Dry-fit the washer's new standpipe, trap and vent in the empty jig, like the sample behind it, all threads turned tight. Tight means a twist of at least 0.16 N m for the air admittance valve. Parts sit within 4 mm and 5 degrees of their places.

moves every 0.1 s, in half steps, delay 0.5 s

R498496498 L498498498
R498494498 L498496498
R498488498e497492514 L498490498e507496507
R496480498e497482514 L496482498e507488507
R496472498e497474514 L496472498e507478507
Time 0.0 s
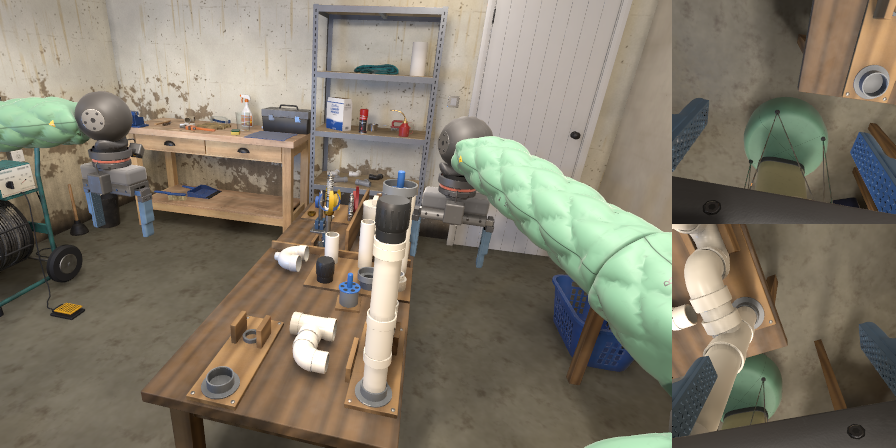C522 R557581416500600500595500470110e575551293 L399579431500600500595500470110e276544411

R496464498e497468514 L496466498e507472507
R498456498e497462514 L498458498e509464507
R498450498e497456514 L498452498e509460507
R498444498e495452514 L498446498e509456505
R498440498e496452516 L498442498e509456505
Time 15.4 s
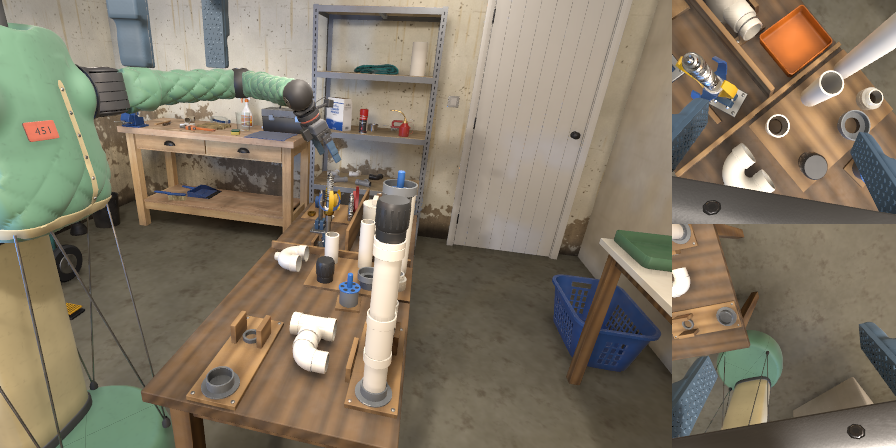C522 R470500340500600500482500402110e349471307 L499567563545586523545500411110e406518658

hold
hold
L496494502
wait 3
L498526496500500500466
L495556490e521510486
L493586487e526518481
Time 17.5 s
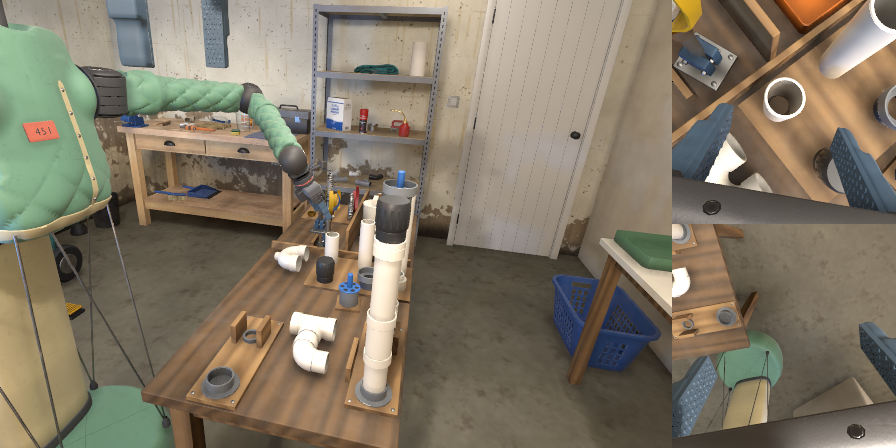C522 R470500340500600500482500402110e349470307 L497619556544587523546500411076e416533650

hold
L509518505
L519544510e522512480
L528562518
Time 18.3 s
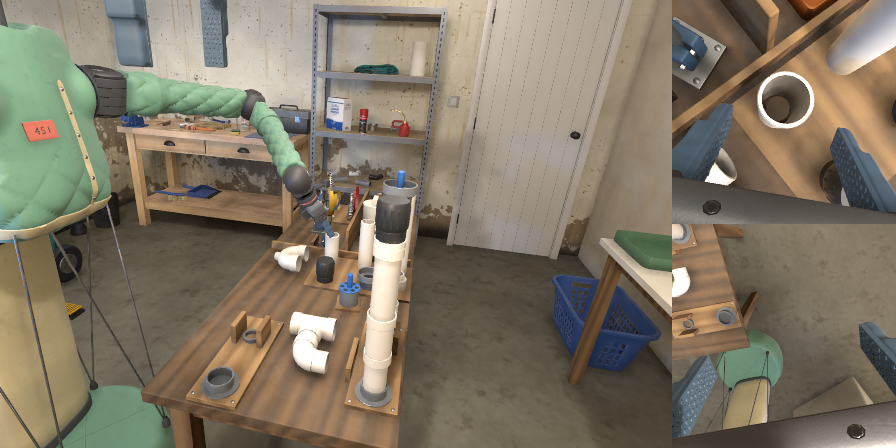C522 R469500340500600500482500402110e349471307 L500633557544587523546500411076e418538648

L504510504
hold
hold
L498498500500500500460
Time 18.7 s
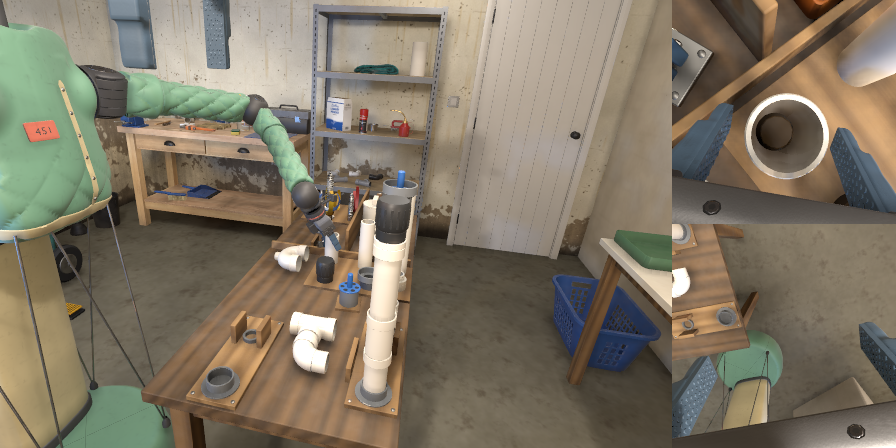C522 R470500340500600500482500402110e349471307 L507645561544587523546500411076e421542645

L498498500500500500460
L498498500500500500460
L498498500500500500460
L498498500500500500460
L498498500500500500490
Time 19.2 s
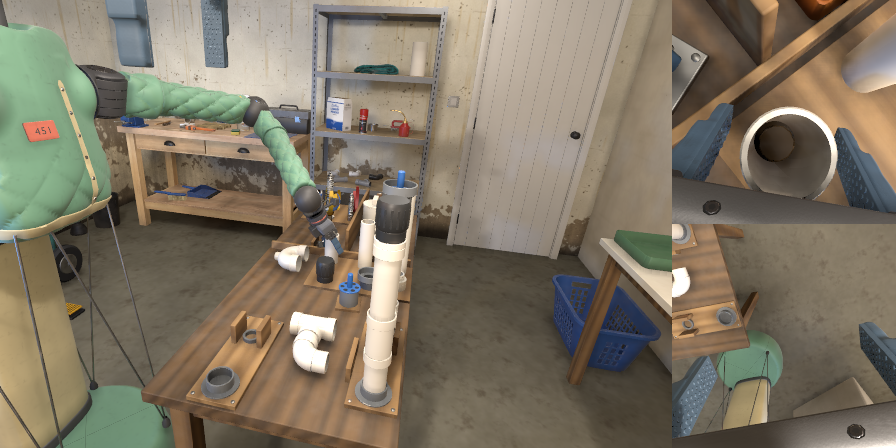C522 R470500340500600500482500402110e349471307 L508646561544587523546500411076e421543644

L498498500500500500490
L498498500500500500490
hold
hold
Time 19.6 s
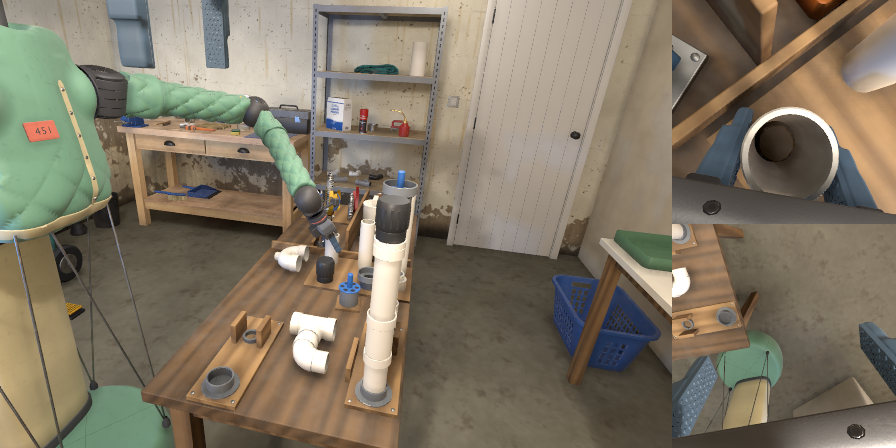C522 R470500340500600500482500402110e349471307 L508647561544587523546500411047e421543644

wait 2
L498472502
L498444500e502478502
L495422488500502500500e504468502
L487414473502506500500
L477420446502510500500
L469430421500512500500
L463446403500514500500e544494460
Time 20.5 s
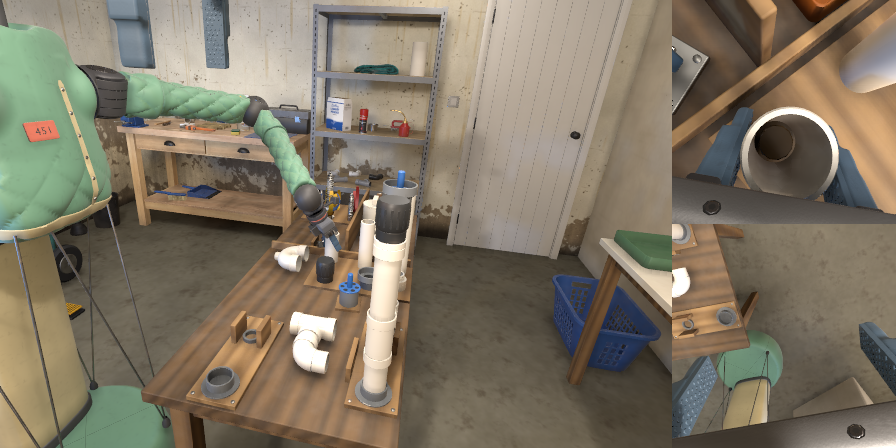C522 R470500340500600500482500402110e349471307 L508642561544587523546500411047e420541646

L460462397500514500500e552492453
L458472389500514500500e559498442
L458478391500514500500e559504438
L456482390500514500500e560510432
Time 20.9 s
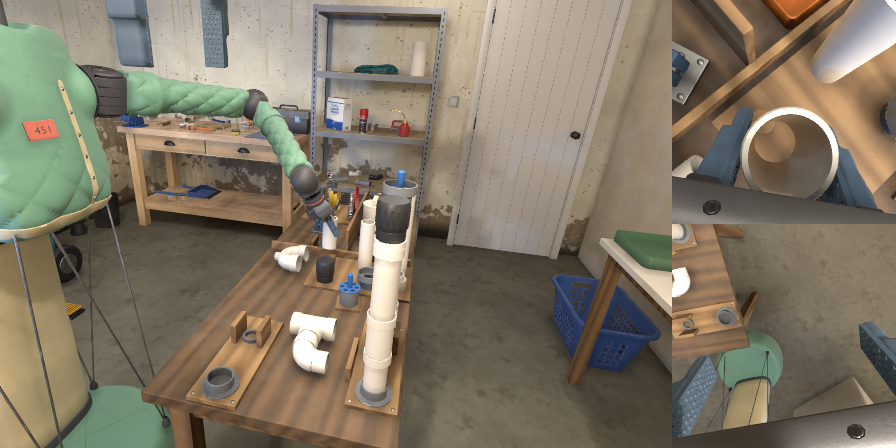C522 R469500340500600500482500402110e349470307 L503626550546587520540500409047e422536645

L456486392500514500500e559516426
L456490392500514500500e559512424
L456494390498514500500e559512418
L458494391498514500500e555516417
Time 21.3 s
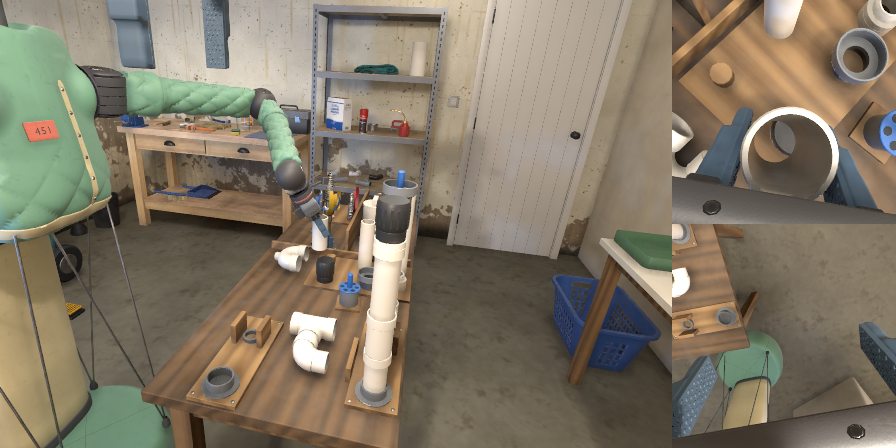C522 R470500340500600500482500402110e349470307 L495620528548587516531500405047e432535635

L458496393500516502500e552520411
L456496390500516500500e551520405
L458496391498514500500e547518401
L458498393498514500500e545512397
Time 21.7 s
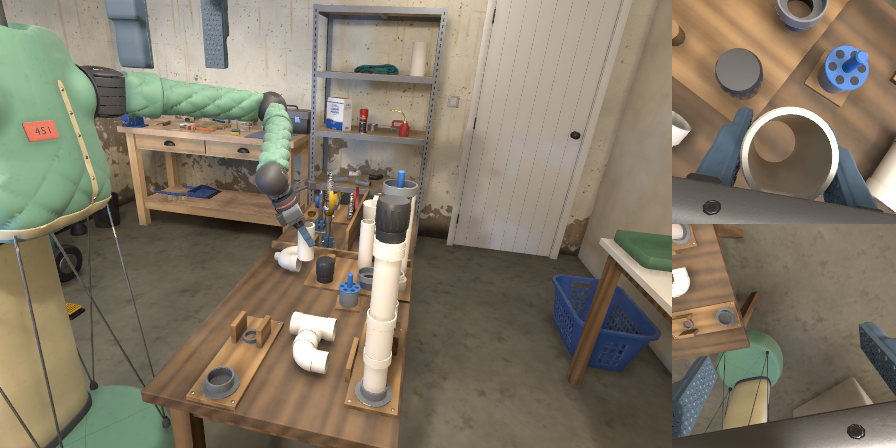C522 R470500340500600500482500402110e349470307 L486618505549586511521500402047e443537620

L458498391500516500500
L458500391500514500500
L458500391500514500500e532518391
L458504393498514500500e526516391
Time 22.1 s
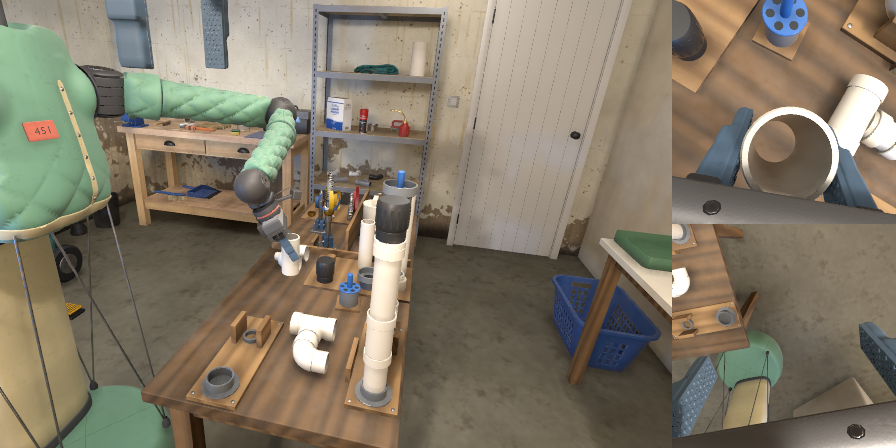C522 R470500340500600500482500402110e349470307 L478618482549587506511500401047e453540602

L456506392498516500500e522516390
L456508390498516500500e516524388
L458510389500516500500e512524386
L460516393500514500500e506526389
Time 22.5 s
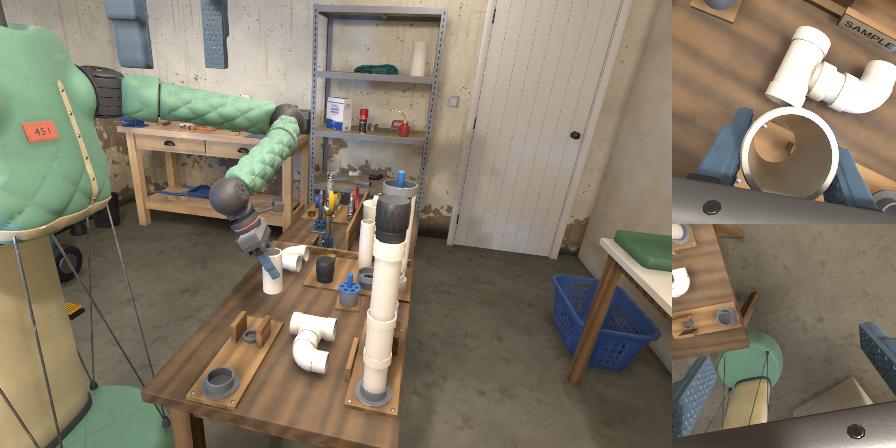C522 R470500340500600500482500402110e349470307 L469618459550587501500501400047e461543580

L458524393500514500500e500532390
L461536403498514498500e495534400
L466548417498512498500e490538413
L479554448498508500500e488538441
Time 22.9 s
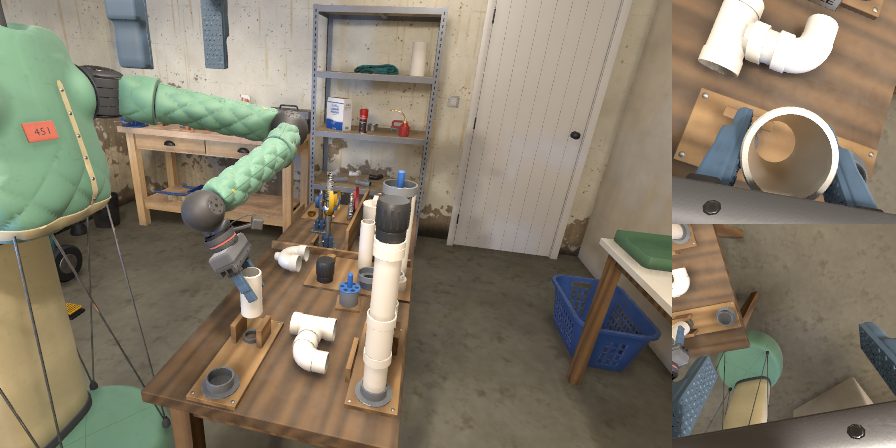C522 R470500340500600500482500402110e349470307 L460620436549587495490500401047e464546558

L488548475
L496530496
hold
hold
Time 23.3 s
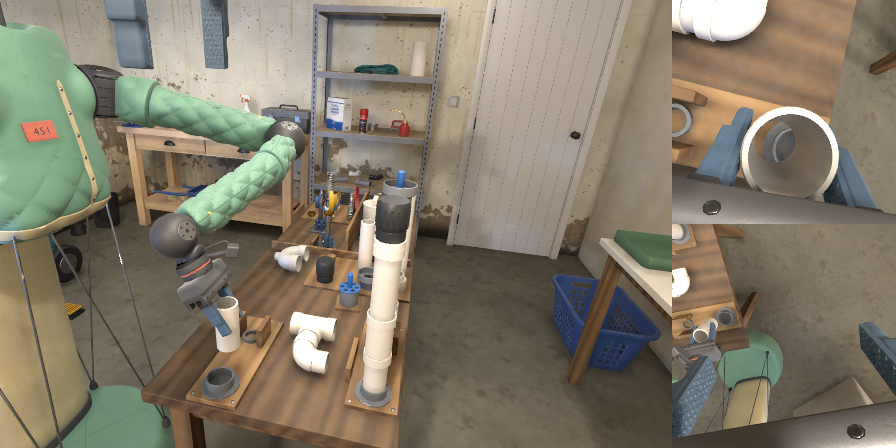C522 R470500340500600500482500402110e349470307 L453628415549587491480500402047e464552537

hold
L496508500
L496518502500500502500
L498524504
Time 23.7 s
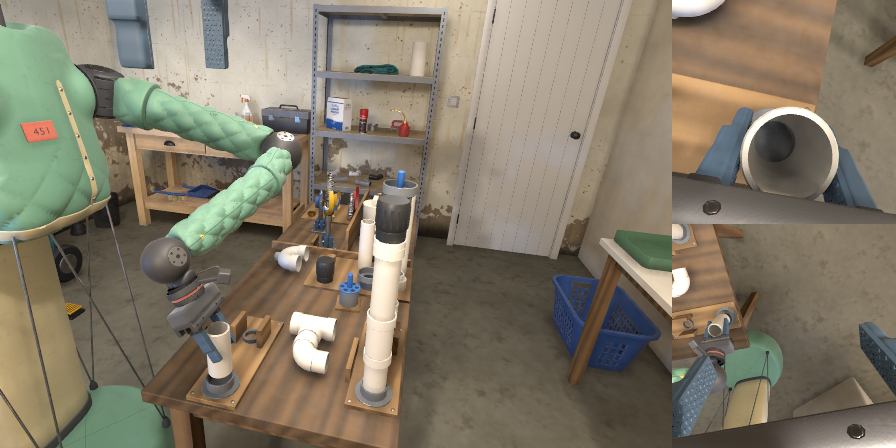C522 R470500340500600500482500402110e349470307 L451636411548587489479500402047e462557534

L500522504
L498520502
L498518502
L500518502e495512490
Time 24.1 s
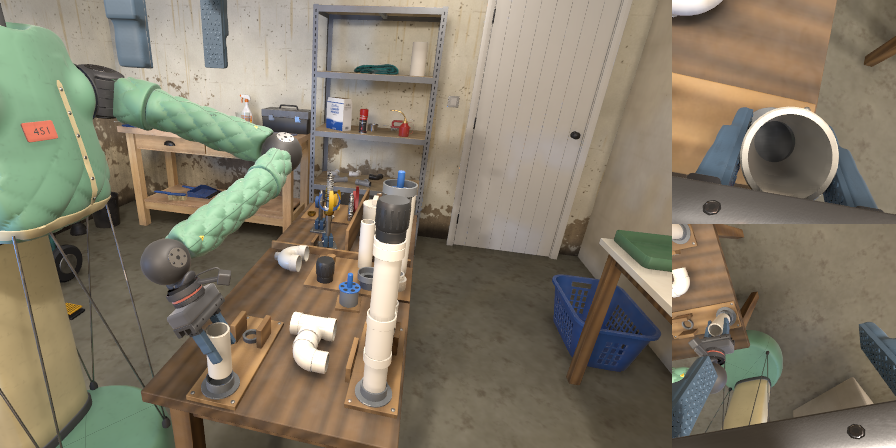C522 R469500340500600500482500402110e349470307 L451638411548587489479500402047e462558533

L500514500e497506490
L500508500
hold
hold
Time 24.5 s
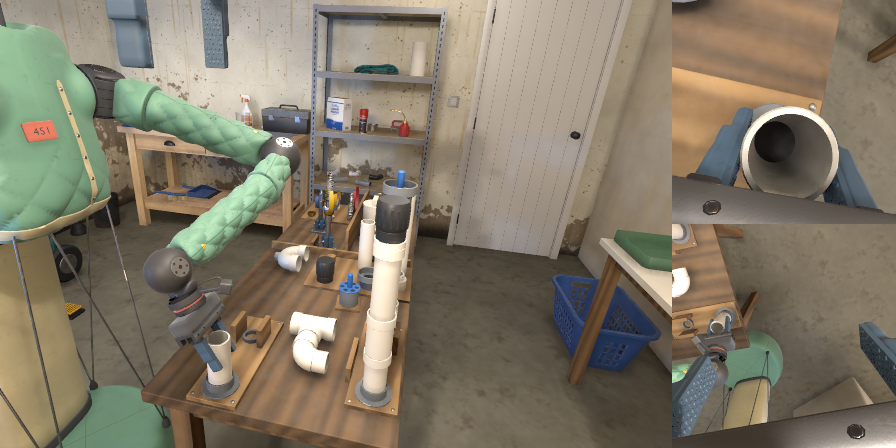C522 R469500340500600500482500402110e349470307 L451643411547587490479500402047e461562534

L500498502498500500528
L500496502
hold
L498496502500500498500
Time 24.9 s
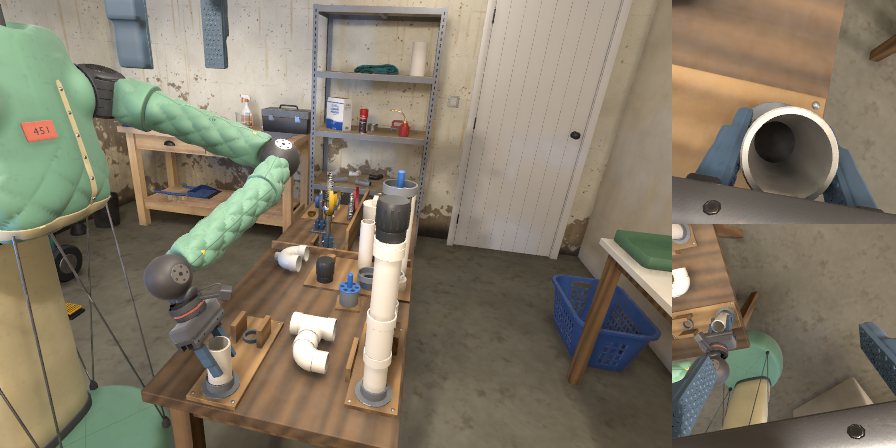C522 R469500340500600500482500402110e349470307 L451645411547588490479500402047e461562533

L498496502
hold
hold
hold
hold
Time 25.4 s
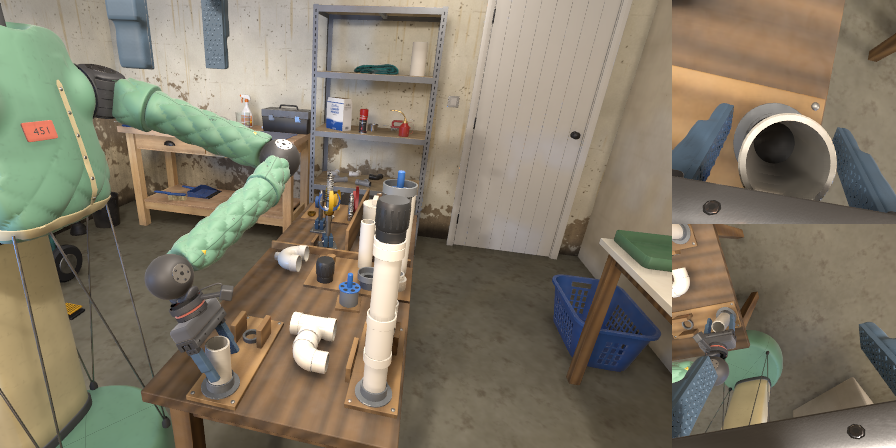C522 R470500340500600500482500402110e349470307 L451645411547588489479500402075e461562533

hold
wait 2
L498496504
hold
hold
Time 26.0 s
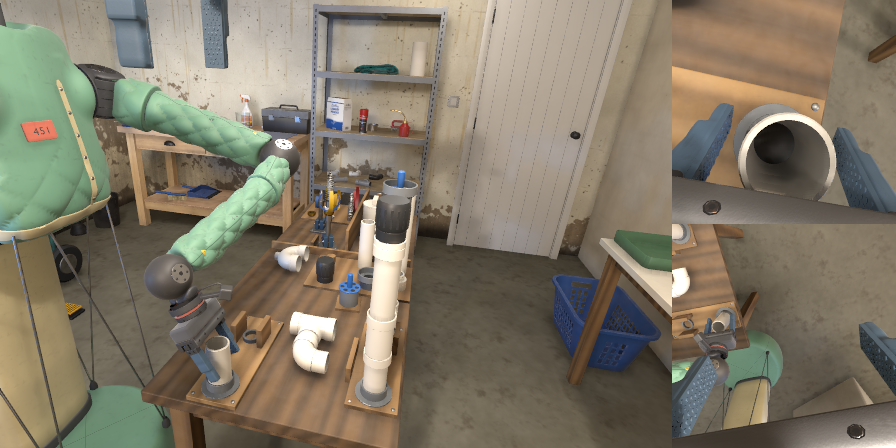C522 R470500340500600500482500402110e349470307 L451645411548587489478500402075e461562533

hold
L484472503
L469446507
L457420512e510466497
L453412518500500502500e510460497
L459412534503500506500e512458519
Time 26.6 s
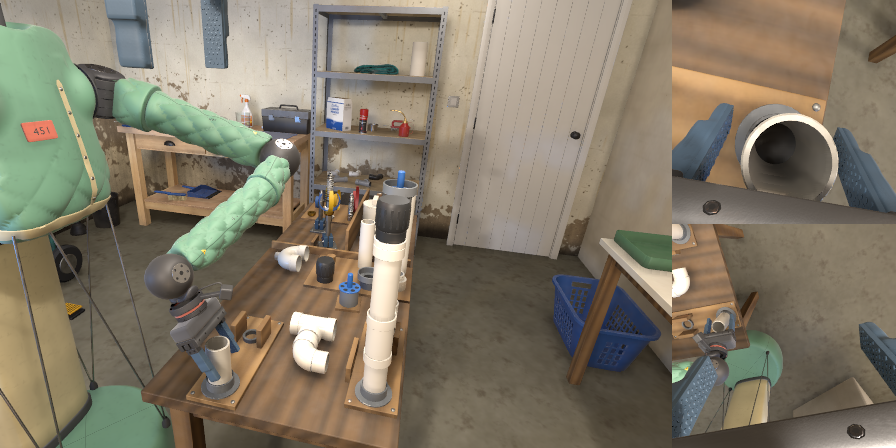C522 R470500340500600500482500402110e349470307 L451645412548587489478500402075e461562533

L469422553503500510500
L487440582503502516500
L503456602506502520500e504478606
L519472617506500522500e497478621
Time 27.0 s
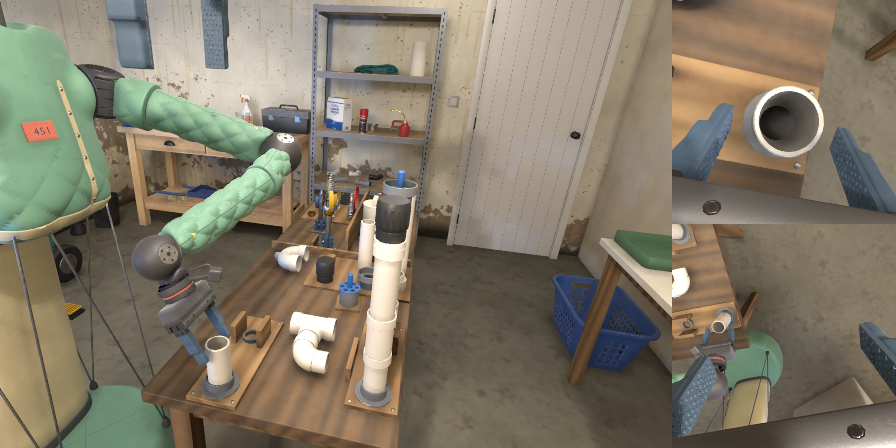C522 R469500340500600500482500402110e349470307 L444631414547587489478500402075e463556534

L527488616506500524500e492480625
L535498613506500524500e483488624
L539502613506500524500e477488621
L542508609506502522500e472490613
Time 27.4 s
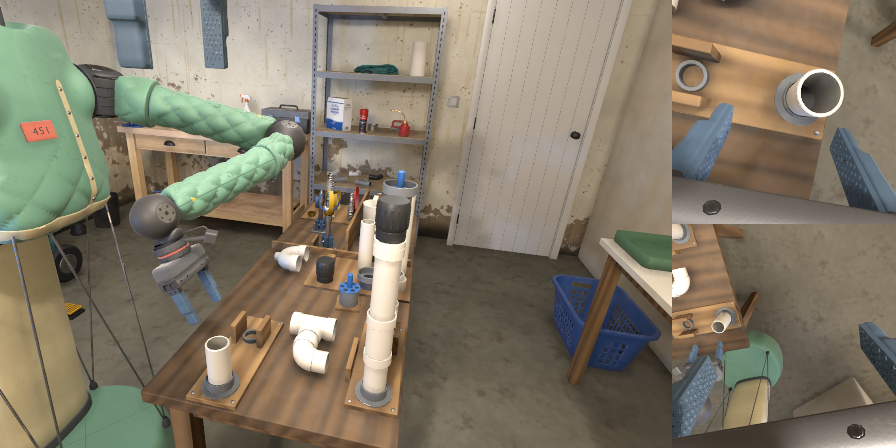C522 R470500340500600500482500402110e350470307 L440618428538592491477500403075e465549550

L544512606506502522490e468496607
L546514608506500522500e465494602
L546514608506500522500e464492592
L544514606506502522500e464494584
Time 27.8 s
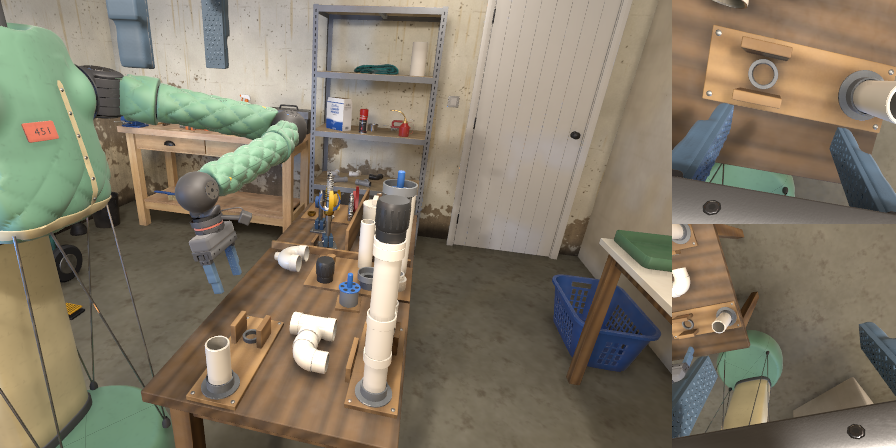C522 R470500340500600500482500402110e349470307 L448617452522597495477500403075e461545577

L544514606506502522500e463498576
L546514608506500522500e464496568
L544514606506500522500e467496557
L544514606506500522500e469498551
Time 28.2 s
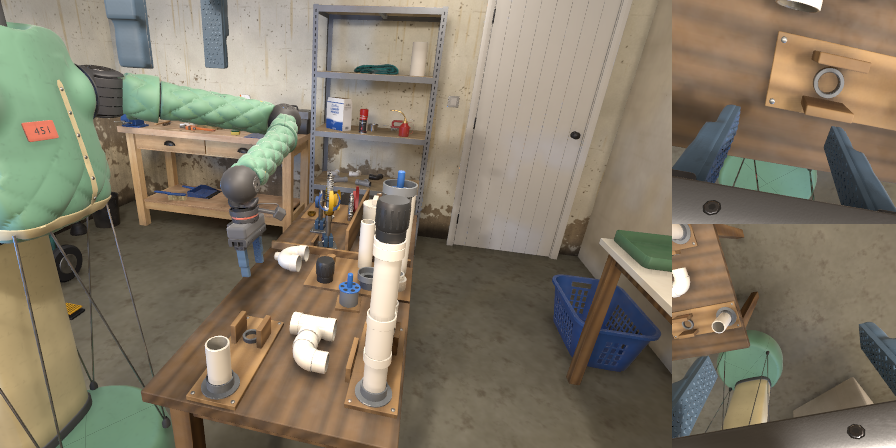C522 R470500340500600500482500402110e349470307 L457620474507600499476501403065e454543599

L542516607506502522500e470502545
L540518611506502522500e473502537
L536522609506502522500e477504530
L532526609506500522500e478508526
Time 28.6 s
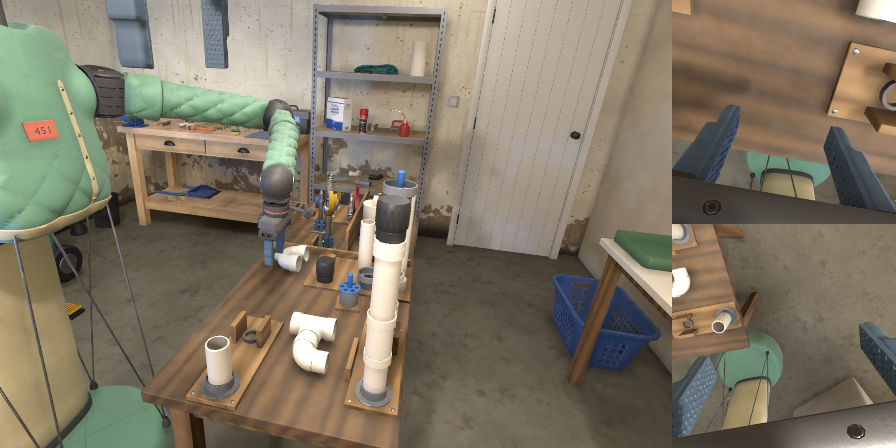C522 R470500340500600500482500402110e349470307 L467623496491600503475501403065e446541615

L528532606506500522500e482508522
L519542601506502520500
L510550589506502518500
L496552563503500512500
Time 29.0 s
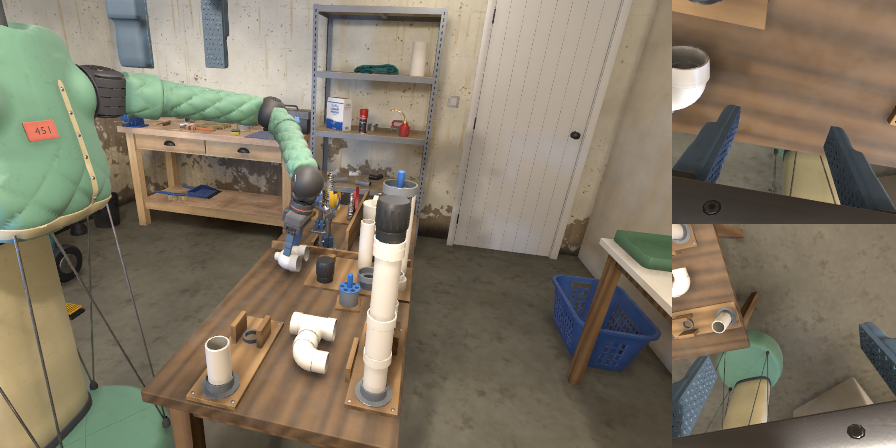C522 R470500340500600500482500402110e349470307 L476628518475597507474500403065e439541626

L487548535503500506500
L487530513
hold
hold
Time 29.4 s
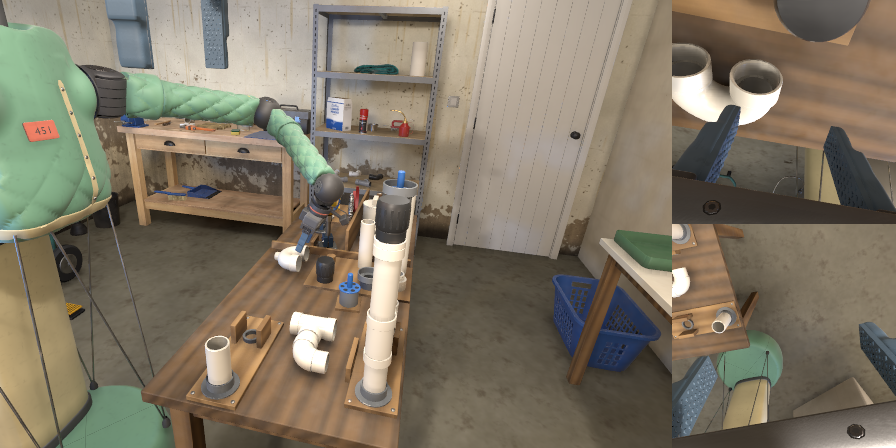C522 R470500340500600500482500402110e349471307 L481638541460591511473500404065e434543631

hold
hold
hold
L490514503
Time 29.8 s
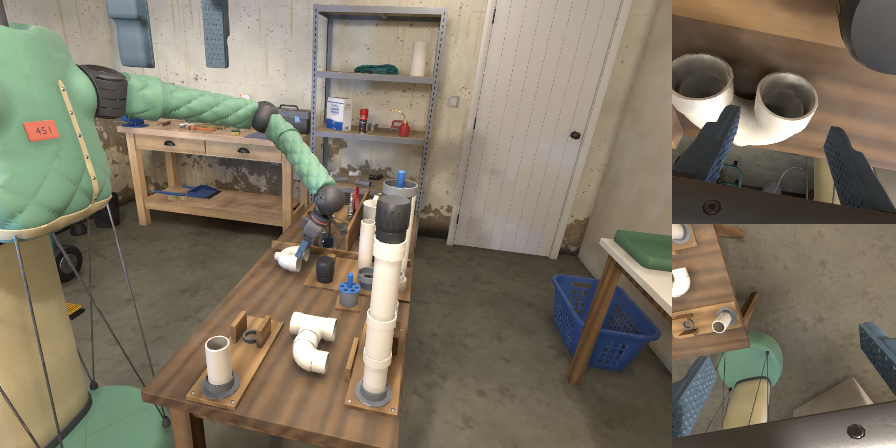C522 R470500340500600500482500402110e349470307 L479643543459590512473500404065e432546632

L482532506
L474548506e505518489
L475552508
L477548508
L478540506
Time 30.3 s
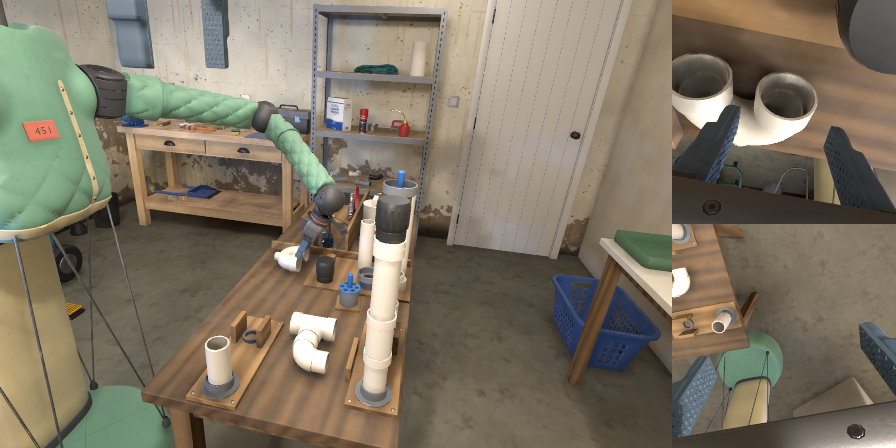C522 R470500340500600500482500402110e349470307 L479643543459590512473500404065e432546632

L486524503498500500500
L492512503
hold
hold
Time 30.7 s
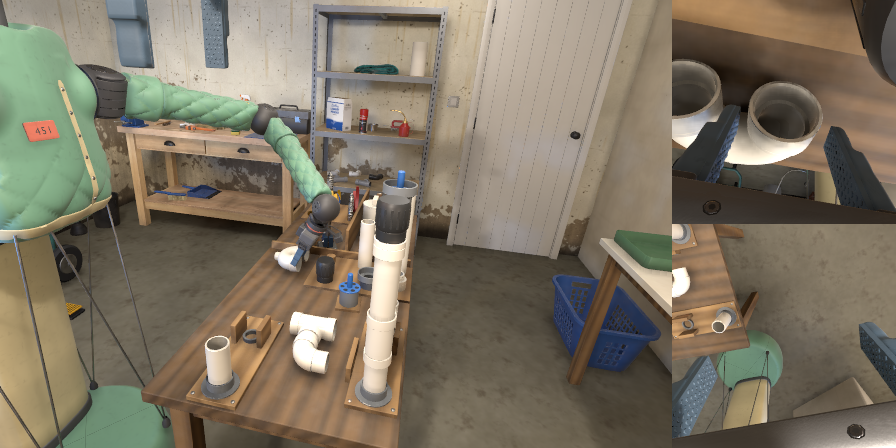C522 R470500340500600500482500402110e349471307 L474654545459590512473501404065e431550632

L498498500500500500460
L498498500500500500460
L498498500500500500460
L498498502500500500490
